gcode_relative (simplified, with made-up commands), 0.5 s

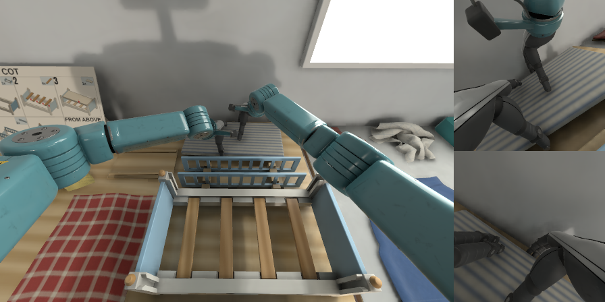R 722 -58 821, -3 21 -98, 100 -5 -4, 96, tips 24 -30 115, 22 85 126, 5 85 125. L 621 15 820, -2 -21 -98, -100 4 1, 96, tips 15 -1 125, 26 -140 101, 4 -153 102. Base. Head 0 49. Camera 172 0 1298, 66 0 -75, 0 -100 0

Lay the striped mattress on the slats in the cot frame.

T1 G91 G1 X-0.2 Y0.3 Z28.0
T1 M100 (index) 0.5 4.9 -0.7
T1 M100 (middle) -0.5 3.6 0.5
T2 G91 G1 X-0.6 Y-0.2 Z28.3
T2 M100 (thumb) 7.0 1.2 0.0
